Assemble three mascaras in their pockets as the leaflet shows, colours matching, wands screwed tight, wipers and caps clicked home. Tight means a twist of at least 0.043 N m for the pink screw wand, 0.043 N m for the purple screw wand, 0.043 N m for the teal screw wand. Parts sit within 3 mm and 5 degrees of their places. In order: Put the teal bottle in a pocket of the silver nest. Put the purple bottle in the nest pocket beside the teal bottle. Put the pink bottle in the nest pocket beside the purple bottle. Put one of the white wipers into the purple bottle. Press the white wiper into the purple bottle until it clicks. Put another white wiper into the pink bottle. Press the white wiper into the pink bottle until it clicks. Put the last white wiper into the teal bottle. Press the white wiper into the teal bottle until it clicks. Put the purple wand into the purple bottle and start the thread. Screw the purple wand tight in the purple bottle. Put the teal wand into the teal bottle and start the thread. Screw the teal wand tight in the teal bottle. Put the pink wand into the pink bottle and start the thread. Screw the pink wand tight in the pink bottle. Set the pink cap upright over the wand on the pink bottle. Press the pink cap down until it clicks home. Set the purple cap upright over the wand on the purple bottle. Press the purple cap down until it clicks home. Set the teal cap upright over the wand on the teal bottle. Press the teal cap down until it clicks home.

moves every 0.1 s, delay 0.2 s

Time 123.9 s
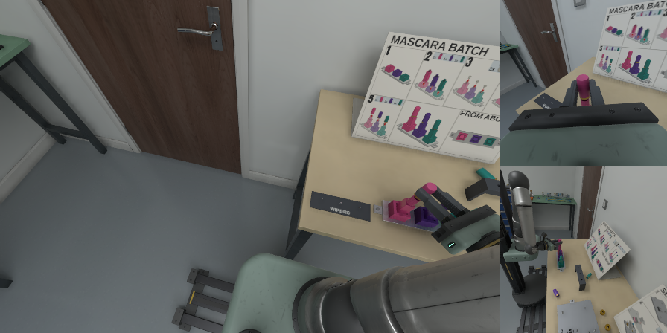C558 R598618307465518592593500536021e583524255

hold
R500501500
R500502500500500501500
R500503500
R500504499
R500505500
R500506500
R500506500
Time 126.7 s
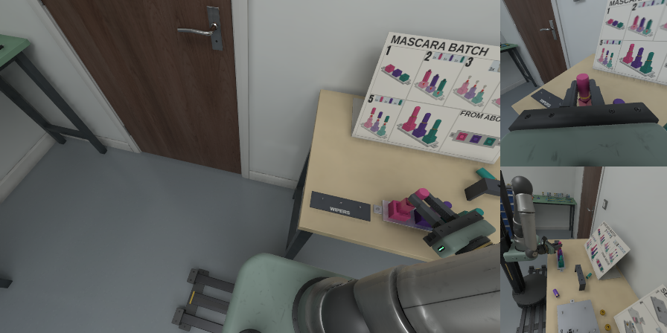C558 R598625306465518592593501536021e591529258

R499510500
R499512500
R499512500
R499512500
R499512501
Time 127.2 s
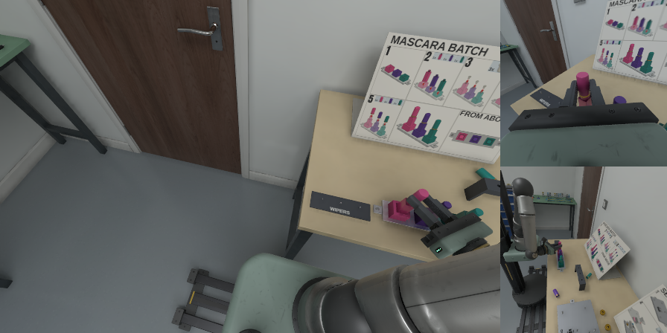C558 R598626306465516592594500535022e594530258

hold
R500507500
hold
hold
R500500500500500500500
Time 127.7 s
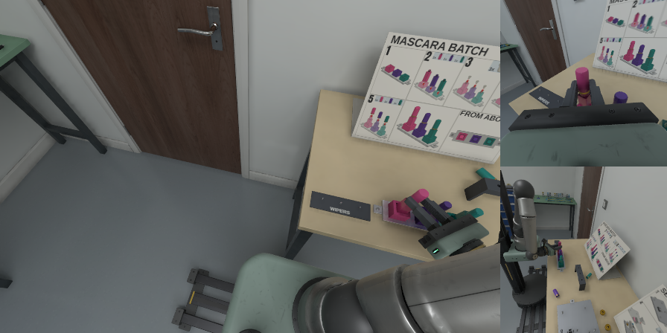C558 R598628306465515592593500536021e596532259

hold
hold
hold
R500501500500500500510
hold
hold
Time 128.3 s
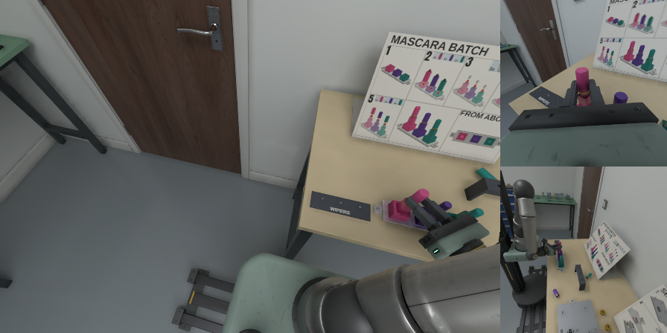C558 R598628306465515592593500536021e596532259

hold
R501499500
R501493499498500499500
R500486498497500499500
R499479497
R501475497
